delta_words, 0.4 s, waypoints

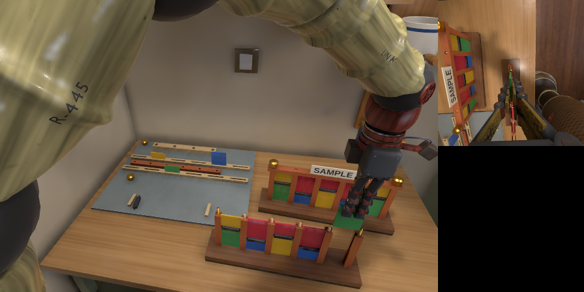R 279 444 398, 0 100 0, -21 0 -98, 4. Base. Camera 1490, -1 57 82, 100 2 0

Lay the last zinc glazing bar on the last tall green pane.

R left 1 down 81 tipaway 0 close 4 B500500500
